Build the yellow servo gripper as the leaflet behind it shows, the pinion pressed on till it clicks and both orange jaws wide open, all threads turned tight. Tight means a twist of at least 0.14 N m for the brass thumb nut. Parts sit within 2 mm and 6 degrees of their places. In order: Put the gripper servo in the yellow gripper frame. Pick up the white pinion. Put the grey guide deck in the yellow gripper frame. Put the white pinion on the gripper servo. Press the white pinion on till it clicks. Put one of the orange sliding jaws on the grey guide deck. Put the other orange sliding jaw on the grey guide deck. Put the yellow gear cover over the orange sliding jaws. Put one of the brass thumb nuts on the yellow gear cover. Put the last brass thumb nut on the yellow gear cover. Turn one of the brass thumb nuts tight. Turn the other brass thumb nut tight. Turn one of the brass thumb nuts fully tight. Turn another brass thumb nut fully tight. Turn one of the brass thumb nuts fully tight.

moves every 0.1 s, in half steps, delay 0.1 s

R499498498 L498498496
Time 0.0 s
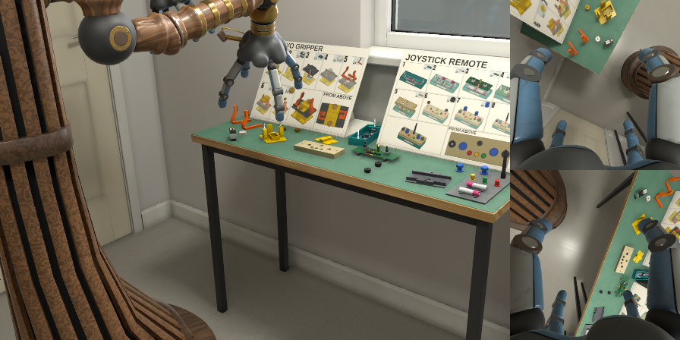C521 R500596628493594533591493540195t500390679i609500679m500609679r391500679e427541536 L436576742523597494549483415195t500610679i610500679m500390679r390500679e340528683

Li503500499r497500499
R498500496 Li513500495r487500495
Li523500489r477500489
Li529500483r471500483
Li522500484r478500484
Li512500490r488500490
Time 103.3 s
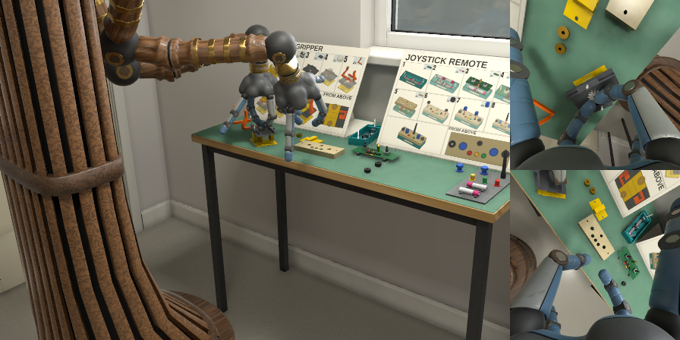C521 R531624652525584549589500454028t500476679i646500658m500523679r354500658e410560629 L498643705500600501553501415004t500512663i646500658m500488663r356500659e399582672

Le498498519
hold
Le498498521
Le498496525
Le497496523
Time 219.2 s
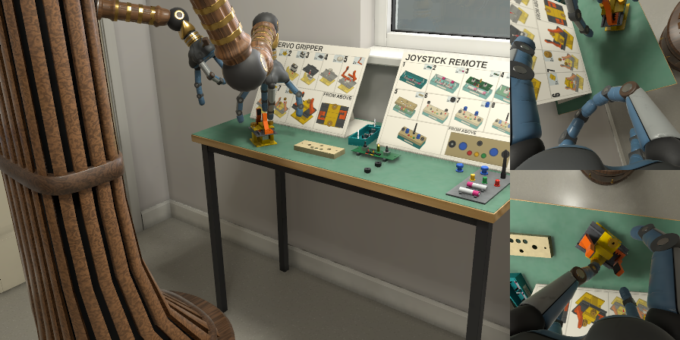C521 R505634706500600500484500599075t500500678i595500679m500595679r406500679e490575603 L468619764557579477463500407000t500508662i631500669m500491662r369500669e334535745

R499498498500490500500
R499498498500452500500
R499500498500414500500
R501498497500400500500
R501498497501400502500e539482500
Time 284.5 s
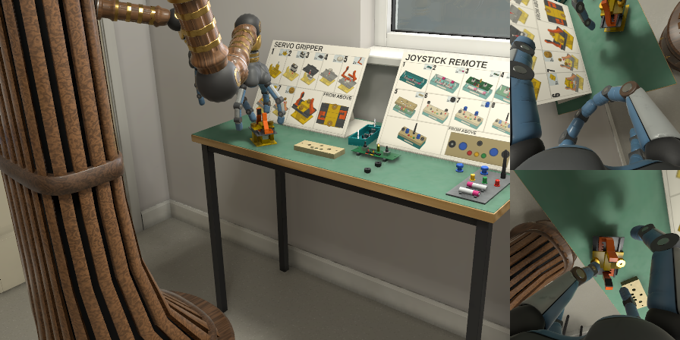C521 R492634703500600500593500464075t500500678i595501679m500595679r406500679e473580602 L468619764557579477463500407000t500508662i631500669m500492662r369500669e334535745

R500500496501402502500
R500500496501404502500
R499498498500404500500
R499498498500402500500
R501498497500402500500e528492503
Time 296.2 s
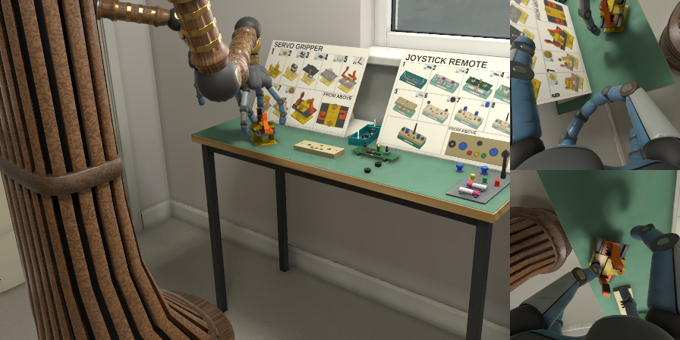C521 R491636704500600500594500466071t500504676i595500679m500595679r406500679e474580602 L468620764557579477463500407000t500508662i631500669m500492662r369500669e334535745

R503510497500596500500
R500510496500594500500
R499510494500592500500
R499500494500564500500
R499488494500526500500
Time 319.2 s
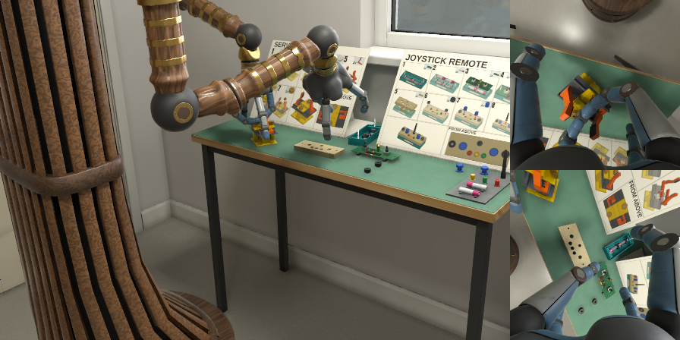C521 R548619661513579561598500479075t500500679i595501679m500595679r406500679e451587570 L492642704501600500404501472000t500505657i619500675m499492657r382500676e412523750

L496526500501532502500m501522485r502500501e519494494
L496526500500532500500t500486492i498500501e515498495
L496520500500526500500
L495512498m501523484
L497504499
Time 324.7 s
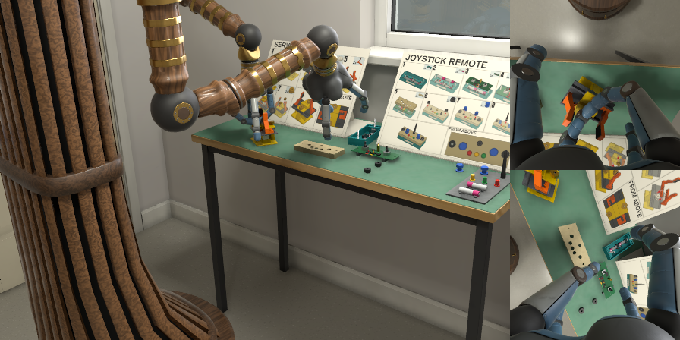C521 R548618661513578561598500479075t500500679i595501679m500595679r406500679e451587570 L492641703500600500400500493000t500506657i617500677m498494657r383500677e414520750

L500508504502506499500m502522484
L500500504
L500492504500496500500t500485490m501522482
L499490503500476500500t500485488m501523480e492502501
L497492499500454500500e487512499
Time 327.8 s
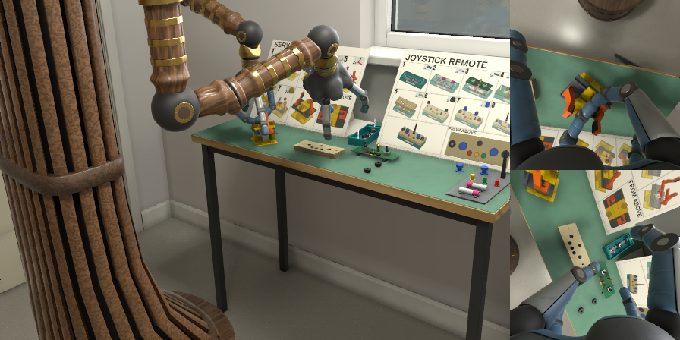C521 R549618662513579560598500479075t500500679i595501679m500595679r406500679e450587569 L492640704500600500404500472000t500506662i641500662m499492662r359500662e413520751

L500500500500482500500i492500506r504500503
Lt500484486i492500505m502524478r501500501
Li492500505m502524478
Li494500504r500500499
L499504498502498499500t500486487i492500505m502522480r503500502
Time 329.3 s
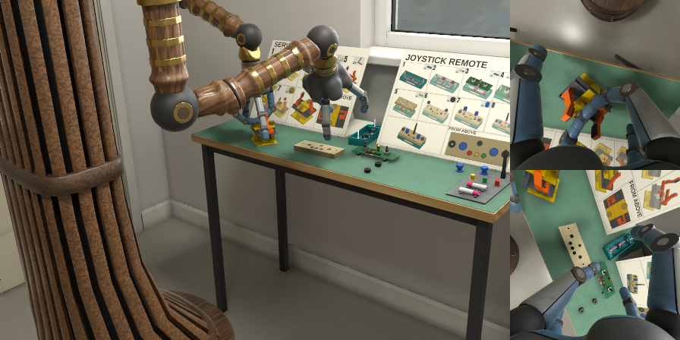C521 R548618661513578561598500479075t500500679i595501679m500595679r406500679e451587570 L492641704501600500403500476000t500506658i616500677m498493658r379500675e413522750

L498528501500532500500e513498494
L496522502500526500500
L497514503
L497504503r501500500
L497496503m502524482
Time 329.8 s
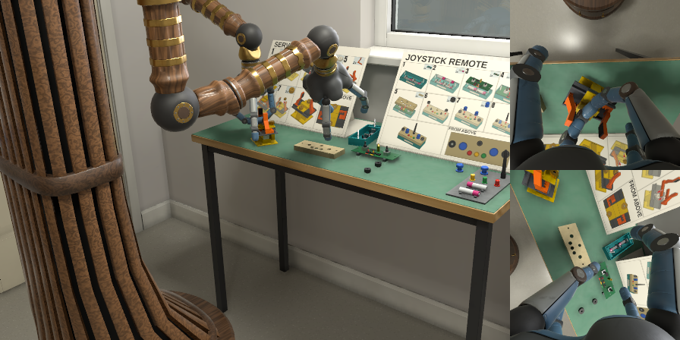C521 R549619661513579561598500479075t500500679i595501679m500595679r406500679e451587570 L493641704501600500400501499000t500505659i615500677m498493659r383500677e416518750

L498492501500488500500r501500500
L497492499500464500500t500485487m502524479r501500500
L497492499500446500500t500484486m502524478e488518497
L497496499500442500500e488520497
L499498498500456500500
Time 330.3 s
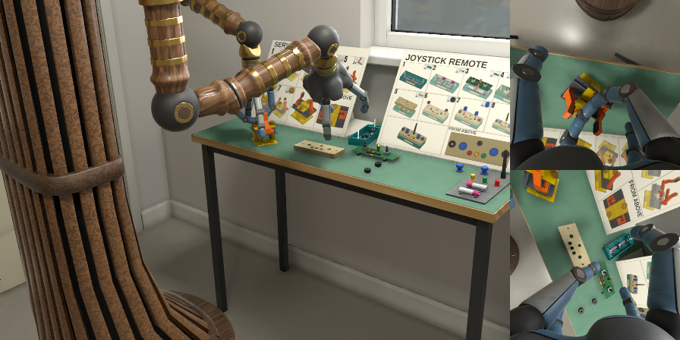C521 R549618662513579560598500479075t500500679i595501679m500595679r406500679e450587569 L493639704500600500403500474000t500506662i615500677m498493661r385500677e413520751

L499500498500480500500
hold
Lt500486487i496500501m502521480r504500502
Lt500490491i491500503m502516486r509500503
L497506499502502499500t500494494i491500503m502510491r509500503
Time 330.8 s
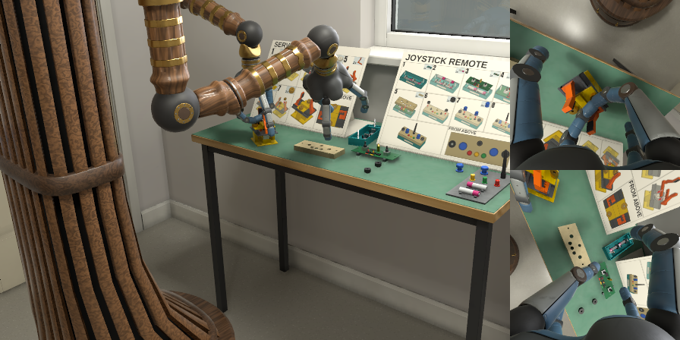C521 R549618662513579560598500479075t500500679i595501679m500595679r406500679e450587569 L492639704500600500411500455000t500506662i613500678m498493661r387500678e411522750

L497518499502506499500t500499497i491500503m502504496r509500503
L499524498500508500500t500502499i498500501m502499499r502500501
L500528500t500498499i512500496m502503498r488500496
L498530501500508500500t500491495i518500493m502513491r482500493
L497528499500520500500t500485492i514500494m502521484r487500494
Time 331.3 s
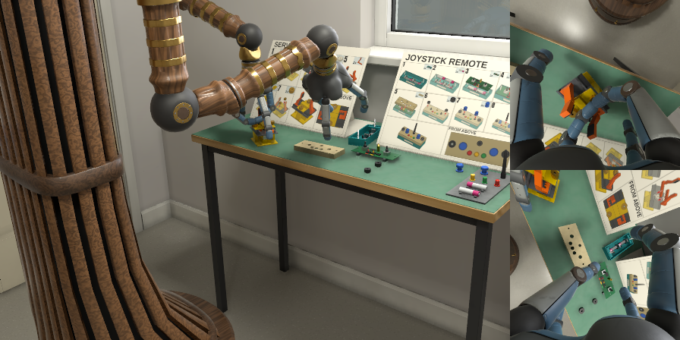C521 R548618661513578561598500479075t500500679i595501679m500595679r406500679e450587569 L492641704500600500409500459000t500507658i612500679m498493658r388500679e412523749

L498528501500528500500t500484491i504500498m502522483r497500498e517496494
L498528501500530500500i498500501m502522483r502500501e519496494
L498526501501530502500i496500502m502522484r503500502
L498526501501530502500r503500502
L498522501500524500500i497500501
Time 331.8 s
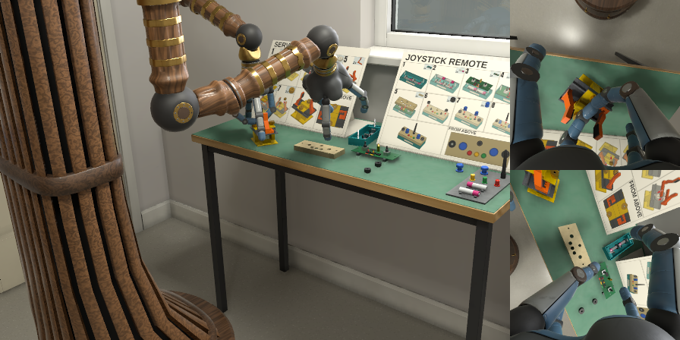C521 R548618661513578561598500479075t500500679i595501679m500595679r406500679e451587570 L492642704500600500401501484000t500506657i618500676m497493657r382500676e415520750

L498512501t500485492m503523484
L498504501r501500500
L498496501t500485490
L498492501500490500500m503524481
L498492501500470500500m502524479e496504500
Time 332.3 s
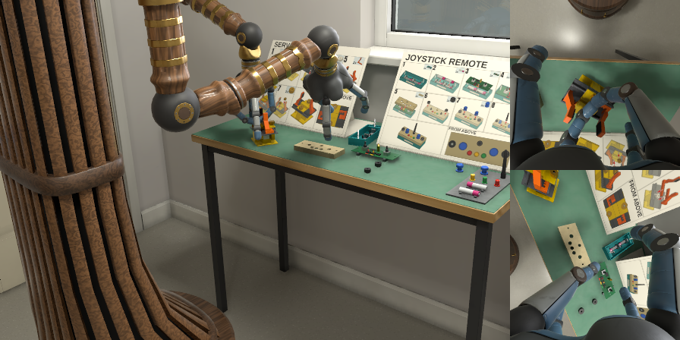C521 R549619662513579560598500479075t500500679i595501679m500595679r406500679e451587570 L493640704501600500400501491000t500505661i615500677m498493661r384500677e415518751

L498494496500456500500t500484486
L498496496500450500500
L497498499500462500500
L499498498500484500500
hold
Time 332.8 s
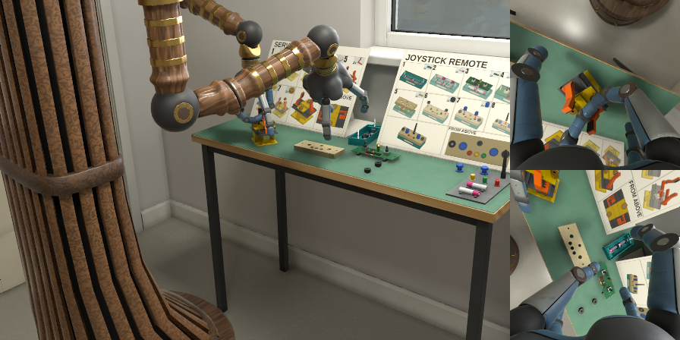C521 R549618661513579561598500479075t500500679i595501679m500595679r406500679e450587569 L492639704500600500410500456000t500506662i615500677m498493661r384500677e412522750

Lt500486487i496500502m502521480r504500502
L498500501t500490491i491500503m502516486r509500504
L498506501500498500500t500494494i491500503m502510491
L498518501500494500500t500499497i491500503m502504496r509500503
L499526498t500502499i498500501m502499499r503500501e505514491
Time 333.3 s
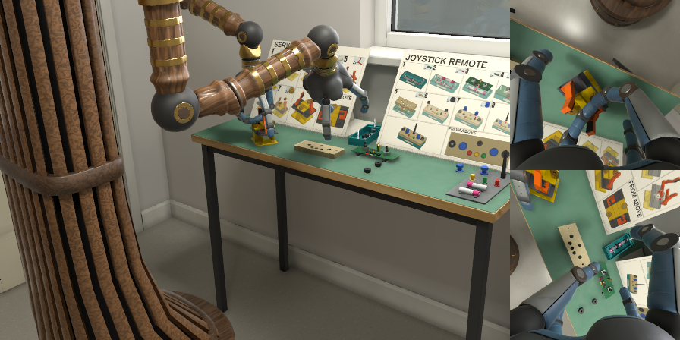C521 R549618662513579561598500479075t500500679i595501679m500595679r406500679e450587569 L492640704500600500411500454000t500506661i607500680m498493661r392500680e411523750

L497530499t500498499i512500496m502503498r489500495e507512490
L497530499500506500500t500491495i518500493m502513491r483500493
L497530499500520500500t500485492i513500494m502521484r486500494
L497528499500530500500t500485491i503500498m502523483r496500498
L497528499500532500500i498500501r502500501
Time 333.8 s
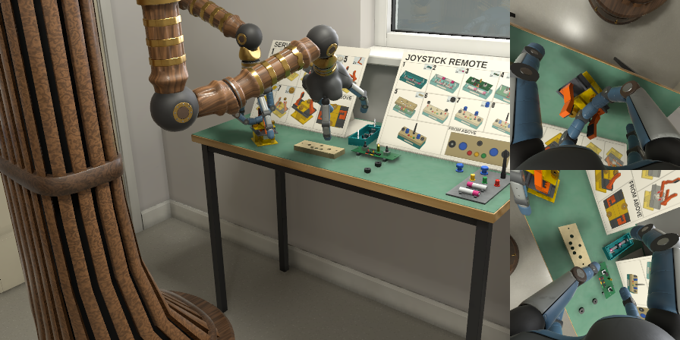C521 R548618661513578561598500479075t500500679i595501679m500595679r406500679e451587570 L493642704501600500408501462000t500506657i620500675m497493657r380500675e412523749

L498528501501532502500t500486492i497500502m503522484r504500502
L498528501501532502500i497500502e519496494
L497528499500532500500r502500501e519496494
L497528499500534500500t500485492i498500501m503523484
L498522501501526502500r501500500
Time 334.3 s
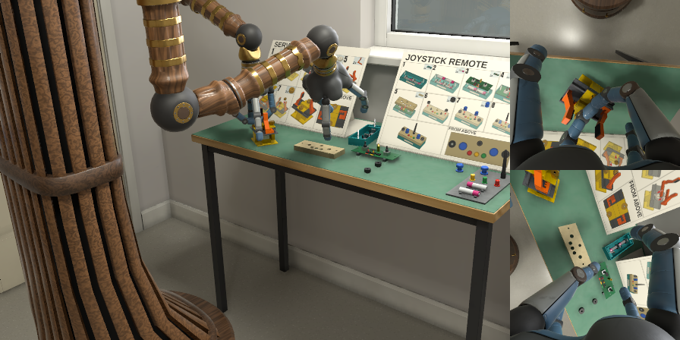C521 R548618661513578561598500479075t500500679i595501679m500595679r406500679e451587570 L493642704501600500400501491000t500506657i617500677m497493657r383500677e415519750

L498514501501512502500
L498506501r501500500
L498496501t500485490
L496492502500488500500m503523481
L497494499500464500500t500484487m503524479e489510500
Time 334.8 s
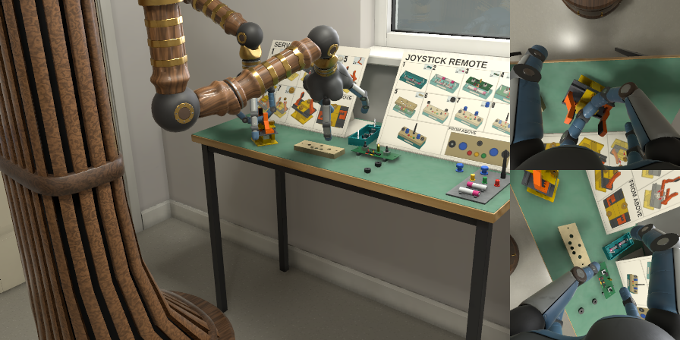C521 R549619662513579560598500479075t500500679i595501679m500595679r406500679e451587570 L493640705500600501400500498000t500505661i616500677m497493661r385500677e416517751

L497494497499448498500
L498496496499442498500
L497498499500454500500e489518494
L499500498500480500500
hold
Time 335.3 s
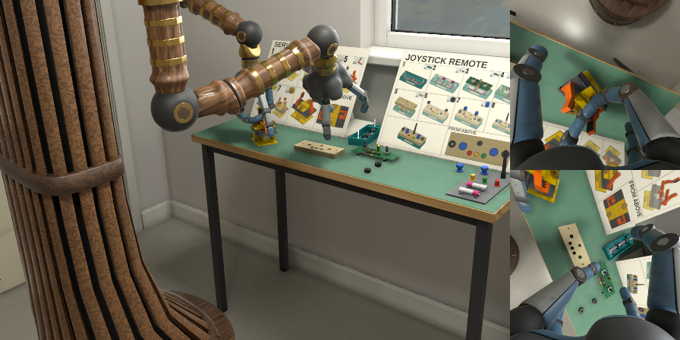C521 R549618661513579561598500479075t500500679i595501679m500595679r406500679e450587569 L492639704500600500410500456000t500505662i616500677m497493661r385500677e412522750

Lt500486487i496500501m503522480r503500502
Lt500491491i492500503m503516486r509500503
L497504499500498500500t500495494i491500503m503510491r509500503
L497516497500494500500t500499497i491500503m503504496r509500503
L497522497500494500500t500502500i497500501m502499500r502500501
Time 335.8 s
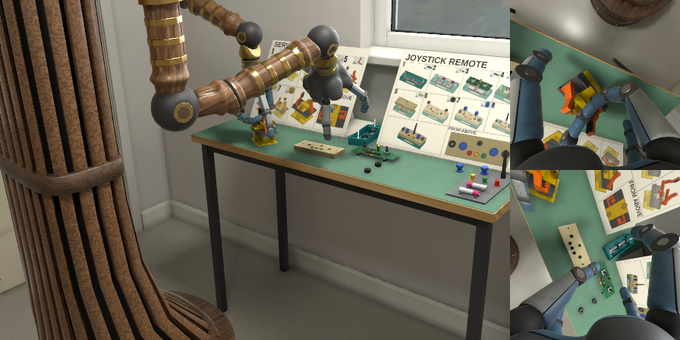C521 R549618662513579561598500479075t500500679i595501679m500595679r406500679e450587569 L492641704500600500411500455000t500506661i608500680m498493661r393500680e412522750

L497526497t500498499i511500496m502503498r488500496
L497530497500506500500t500491495i517500493m502513491r482500493
L497528499500520500500t500486491m502521484r487500494
L497526499500528500500t500486492i504500498m502522484r497500498
L498526501500532500500t500486492i498500501r502500501e518496496
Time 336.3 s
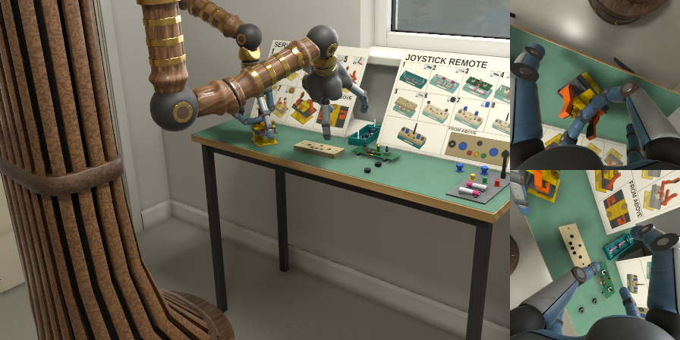C521 R548618661513578561598500479075t500500679i595501679m500595679r406500679e450587569 L492642704501600500408500461000t500506657i620500675m497493657r380500675e412523749

L498526501501532502500i496500502r503500502
L498526501501532502500t500485492m503522484r503500502
L498526501500532500500
L497526503500532500500i498500501m503523484
L497522503500526500500t500485491r501500500
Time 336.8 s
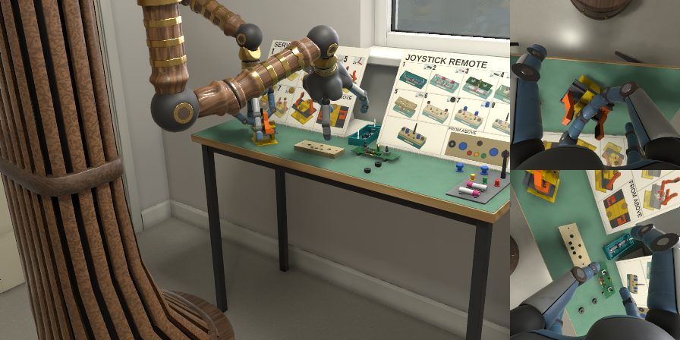C521 R548618661513578561598500479075t500500679i595501679m500595679r406500679e451587570 L492641704500600500400500490000t500505658i617500676m497493658r383500677e415519750

L497514503
L497504503e506496499
L497496503m503523481
L498492501500488500500t500485488
L497492499500464500500m503524479
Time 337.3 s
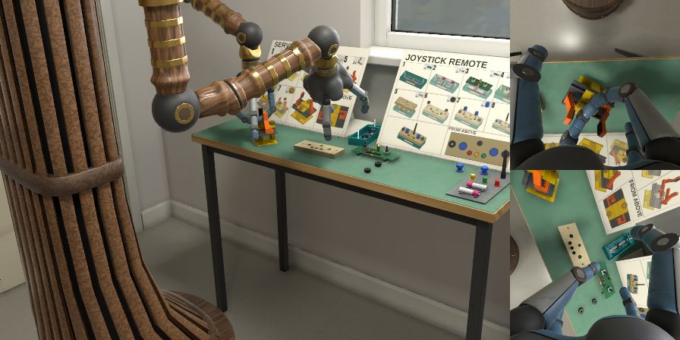C521 R549619662513579560598500479075t500500679i595501679m500595679r406500679e451587570 L492640705500600500400500497000t500505661i616500677m497493661r384500677e416516751

L497492497500448500500e485520496
L497496497500442500500e487522495
L498500496502456499500
L499500498502480499500t500484486
hold
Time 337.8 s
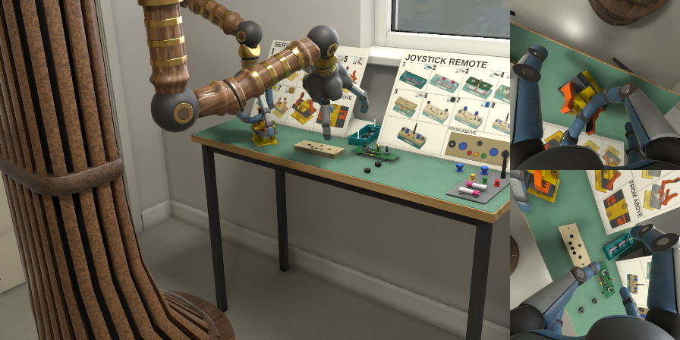C521 R548618661513579561598500479075t500500679i595501679m500595679r406500679e450587569 L492639704500600500410500456000t500505661i616500677m497493661r384500677e412521751

Lt500486488i496500502m503521481r504500502
L499500498t500490491i491500504m503516486r509500504
Lt500495494i491500503m503510491
Lt500499497i491500503m503504496r509500503
L499500498t500502500i497500501m502499500r503500501
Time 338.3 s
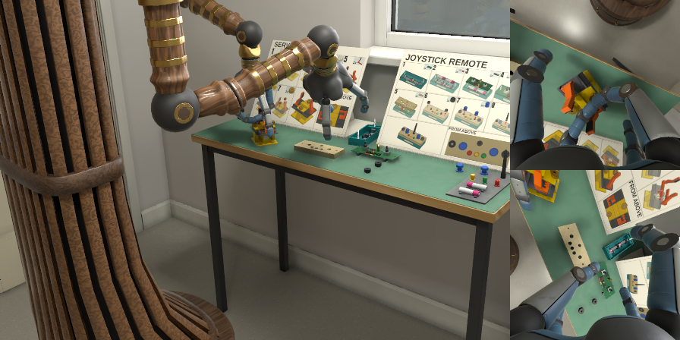C521 R549618662513579560598500479075t500500679i595501679m500595679r406500679e450587569 L492639704500600501410500455000t500506661i607500680m497493661r392500680e412521750

Li510500496m502499500r490500496
Lt500501500i518500493m502499500r483500493
Li519500491r482500491
Lt500497498i515500492m501504497r485500492
L499502498t500490492m501514488r491500495
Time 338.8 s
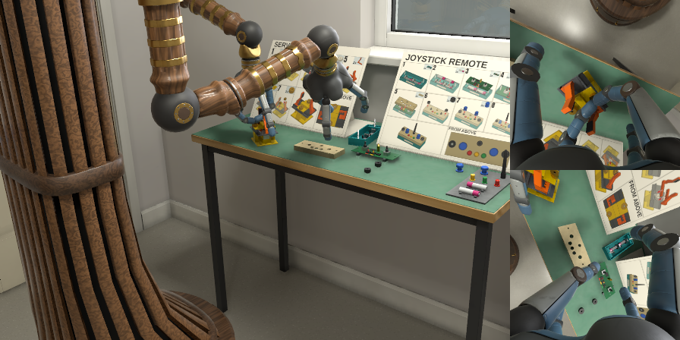C521 R549618662513579560598500479075t500500679i595501679m500595679r406500679e450587569 L492640704500600501410500456000t500509662i623500674m499491661r377500674e412521750

L500512500500504500500t500485487i501500500m501522480r499500500
L500520500498508501500t500489491i491500505m501517485r509500505
L500522500t500494495i492500505m501510491r508500505
L500528500499504498500t500489492i491500504m501518485r509500504
L500528500500514500500t500487491i494500503m501520483r506500503
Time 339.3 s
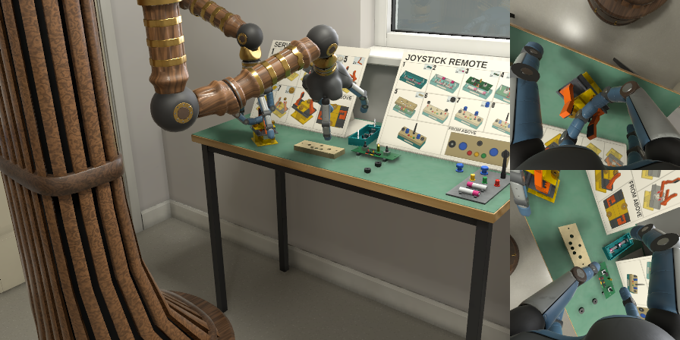C521 R548618661513578561598500479075t500500679i595501679m500595679r406500679e450587569 L492642704500600500409500459000t500506657i621500675m499493657r379500675e413522750

L500526500500524500500t500486492m501521485e515500493
L499526503500528500500i497500501r503500501e515496495
L499526503502530499500
L499526503502532499500t500485492m501522485r501500500
L499524503500528500500i501500500
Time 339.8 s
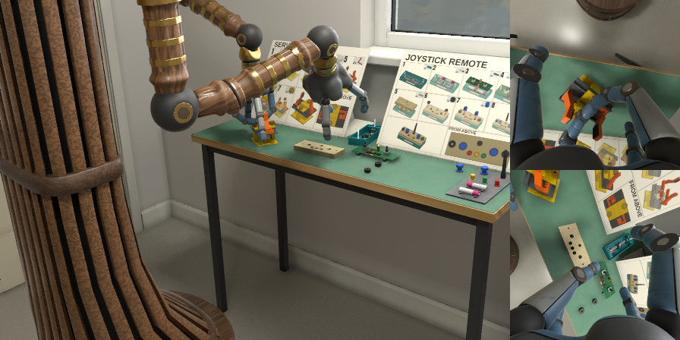C521 R548619661513578561598500479075t500500679i595501679m500595679r406500679e451587570 L493642704500600500402500482000t500506657i614500677m499493657r386500678e415520750

L499518503500516500500r499500500
L499510503500506500500
L499500503t500484491m501523483
L499492503500498500500t500484490m501523482
L499492503500480500500t500484488m501524480e496500502
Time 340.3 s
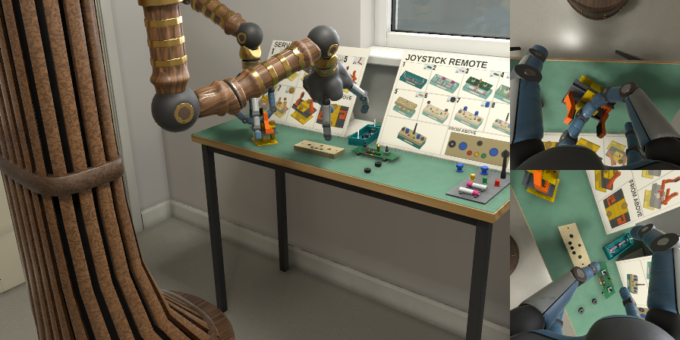C521 R549619662513579560598500479075t500500679i595501679m500595679r406500679e451587570 L493641704500600500400500492000t500506661i616500677m499493661r385500677e416518750

L497494499500460500500t500484486m501524478e491508500
L497494497500452500500
L497496497500454500500
L497500499500472500500
hold
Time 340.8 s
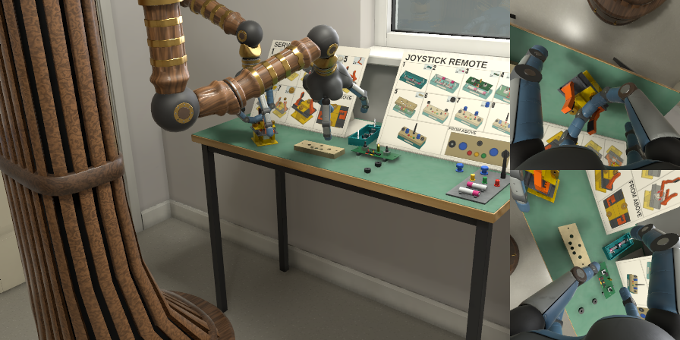C521 R549618661513579561598500479075t500500679i595501679m500595679r406500679e450587569 L492639704500600499410500457000t500505662i616500677m499493662r385500677e413521751

hold
L500498500502500499500t500488489i495500502m501519483r506500502
Lt500492492i492500503m501514488r509500503
Lt500496495i491500504m501508493r509500503
L497502499t500500499i492500503m501501498r509500503
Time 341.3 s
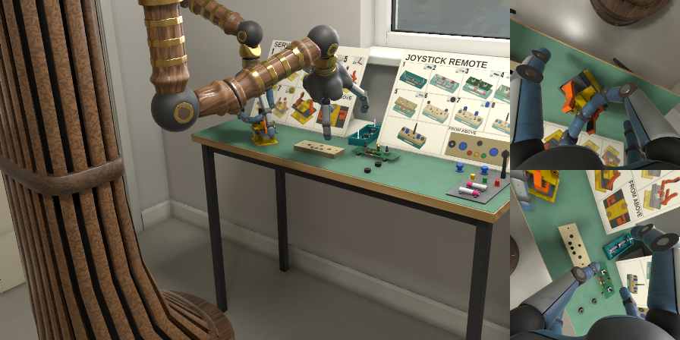C521 R549618662513579561598500479075t500500679i595501679m500595679r406500679e450587569 L493639704500600500410500456000t500506662i610500680m499493662r391500680e412521750

L497512499t500501499i503500498m501499499r496500498
L497522497t500501499i513500494r485500494
L499526498t500501500i519500492r480500492e507512490
L497530499t500495497i517500492m501509494r483500492e508512490
L497530499498512501500t500488493i509500495m501518487r492500496
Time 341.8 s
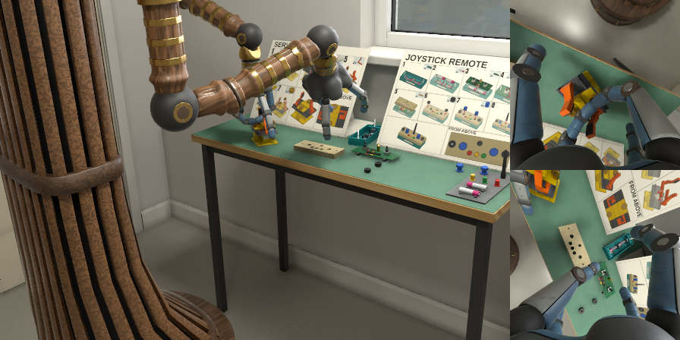C521 R548618661513578561598500479075t500500679i595501679m500595679r406500679e450587569 L493641704501600500410501456000t500508658i621500675m499492658r379500675e412522750

L499528498498522501500t500485491i500500499m501522483r501500500
L497528499500526500500i495500502r506500503
L497526499500528500500t500486493i493500504m501522485r507500503
L497526499501528502500i493500504r506500503
L498526501501528502500t500486493r504500502e519496494
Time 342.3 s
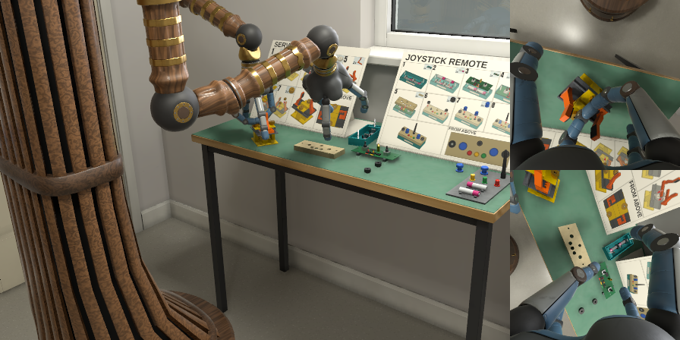C521 R548618661513578561598500479075t500500679i595501679m500595679r406500679e451587570 L492642704501600500403501476000t500506657i621500675m499493657r380500675e414521750

L498528501500528500500t500485492i496500502r503500502
L498528501500526500500r502500501
L498528501500516500500m501523484
hold
hold
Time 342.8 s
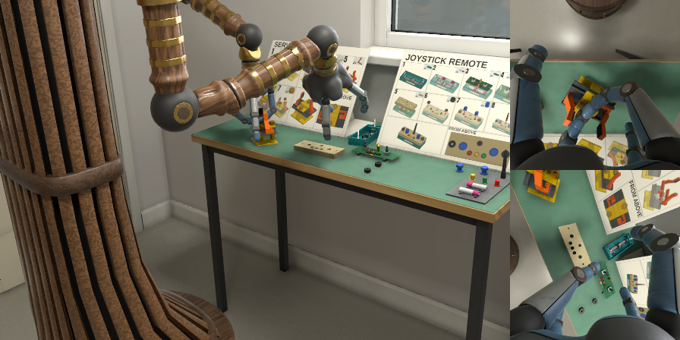C521 R548618661513578561598500479075t500500679i595501679m500595679r406500679e451587570 L493641704501600500400501495000t500506658i616500677m499493658r384500677e416517750

L496520502
L496510502
L496502502t500485490
L496494502m501523481
L498492501
L497492499t500484487m501524479
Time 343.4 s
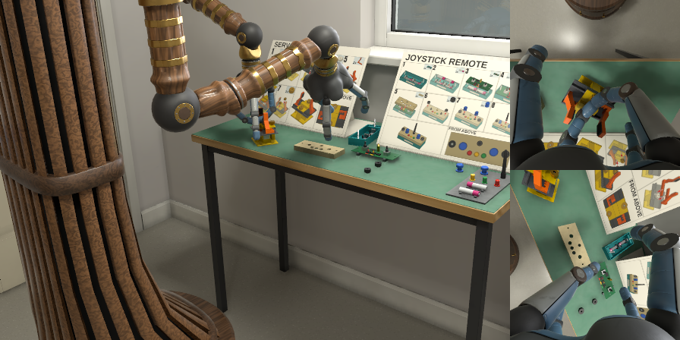C521 R549619662513579560598500479075t500500679i595501679m500595679r406500679e451587569 L493640704500600500400500496000t500506661i616500677m499493661r384500677e416517751

hold
L499496498t500484486
L499498498
hold
hold
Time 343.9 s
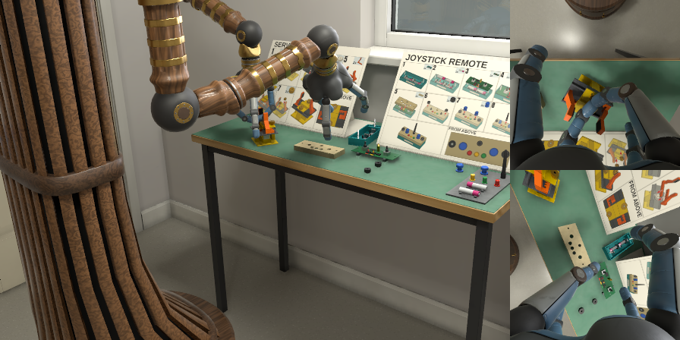C521 R549618661513579560598500479075t500500679i595501679m500595679r406500679e450587569 L492639704500600500400500496000t500505662i616500677m499493661r384500677e416516751

L499498498500482500500t500485486i498500500m501523478r501500501
L499498498500458500500t500489490i493500503m501518484r508500503
L499500498501444502500t500494493i491500504m501512489r509500504e489524494
L499500498501442502500t500498496i491500503m501506494r509500503
R499498498 L499500498500464500500t500502499i493500502m501499499r507500502
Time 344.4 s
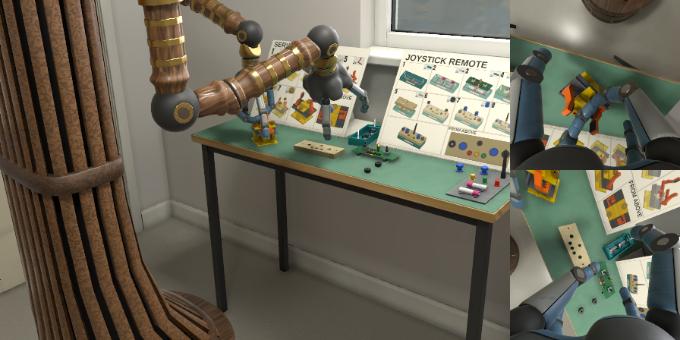C521 R549618661513579560598500479075t500500679i595501679m500595679r406500679e450587569 L492639704499600500407499463000t500506661i609500680m499493661r391500680e413520751

L499504498t500502500i507500497r494500497
L498510501502502499500i516500493m501499500r484500494
L497518499502504499500i519500492r480500492
L499520498t500496497i516500492m501506495r484500492
L499526498t500489493m501516488
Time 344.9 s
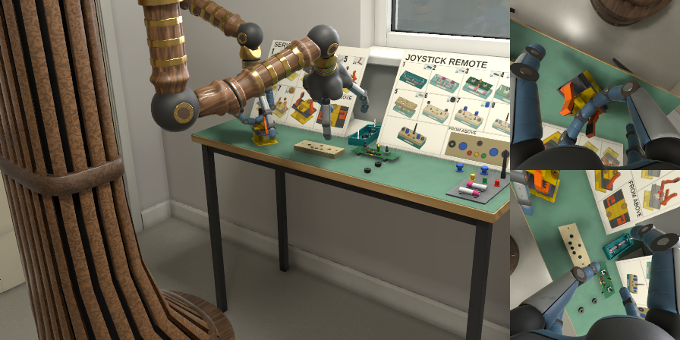C521 R549618661513579561598500479075t500500679i595501679m500595679r406500679e450587569 L493641704500600500411500455000t500508660i622500674m499491660r378500674e412523750

L497526499t500485489i501500500m501522481r500500499
L497524499t500485491i494500503m501522483r506500503
Li492500504r508500504
Li494500503m501522485r507500504
Lt500486492i495500503r505500503
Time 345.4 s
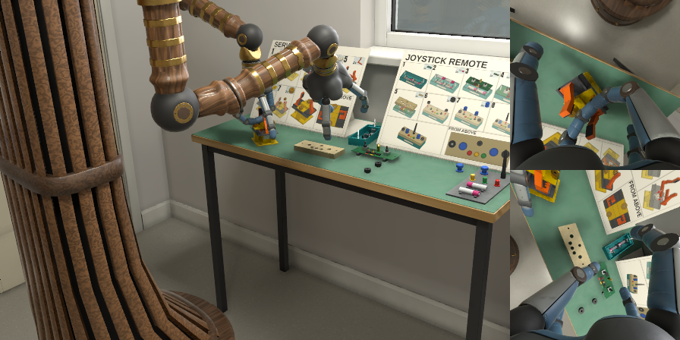C521 R548618661513578561598500479075t500500679i595501679m500595679r406500679e451587570 L493642704500600500411500455000t500506657i621500674m499493657r379500674e412524749

L497522499500510500500i496500502r504500502e511500495
L497524499500520500500t500485492m501522484
L497524499500526500500t500485491i498500501
L497524499499528503500m501523483
L498524501501528502500t500485491
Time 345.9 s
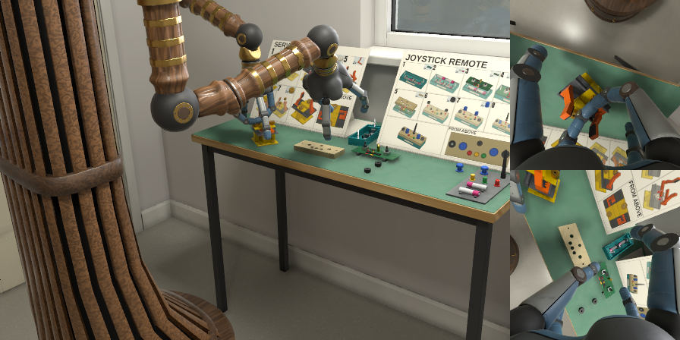C521 R548618661513578561598500479075t500500679i595501679m500595679r406500679e451587570 L493641704500600500405500469000t500506658i616500677m499493658r384500677e414521750

L498524501500528500500
L498524501500528500500
L496524502500528500500
L496524502500520500500
hold
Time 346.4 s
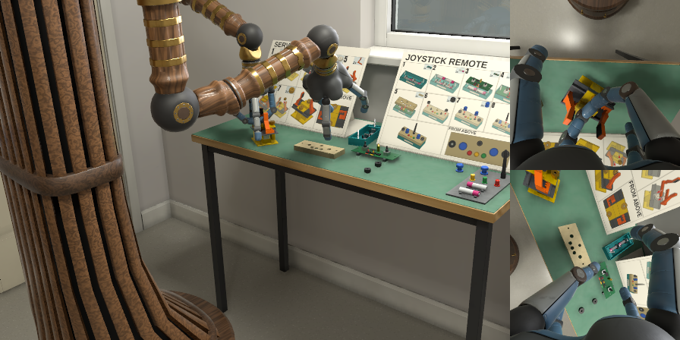C521 R548618661513578561598500479075t500500679i595501679m500595679r406500679e451587570 L493641704500600500400500494000t500505658i616500677m499493658r384500677e416519750

hold
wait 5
L496526502500508500500e510504493
L496526502500514500500e512504492
L496524502501510502500
hold
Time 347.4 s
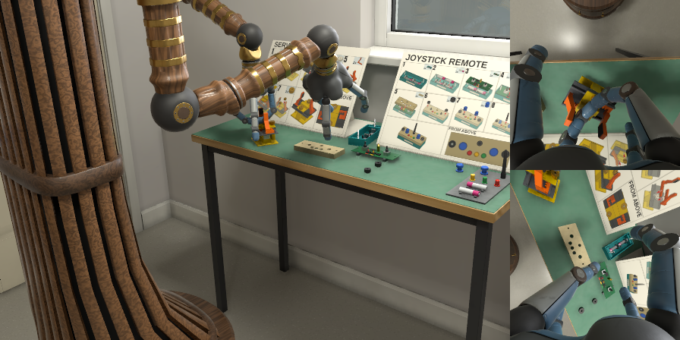C521 R548618661513578561598500479075t500500679i595501679m500595679r406500679e451587570 L493641704501600500400501500000t500505658i616500677m499493658r384500677e417517750

L496526502500502500500
hold
L496524502
L496514502
L496504502
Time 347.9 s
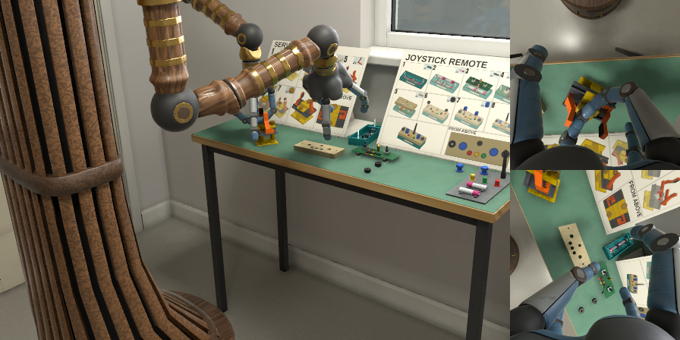C521 R548618661513578561598500479075t500500679i595501679m500595679r406500679e451587570 L493641704500600500400500501000t500505658i616500677m499493658r384500677e417517750

L496494502
R497498499 L496486502500500500500t500485488
L497488499m501524479
hold
hold
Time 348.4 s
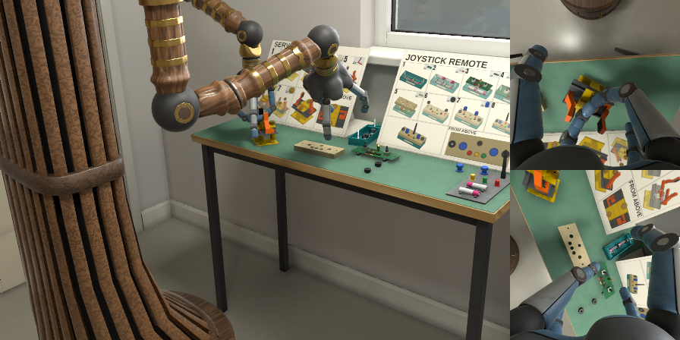C521 R549618662513579560598500479075t500500679i595501679m500595679r406500679e450587569 L493639705500600500400500501000t500505661i616500677m499493661r384500677e416515751

L499498498
hold
hold
L497496499500496500500t500489489i504500498m501519483r496500498
L497488499500490500500t500503496i516500491m501503493r484500491
L499476498500486500500t500515500i522500486m501487500r476500486
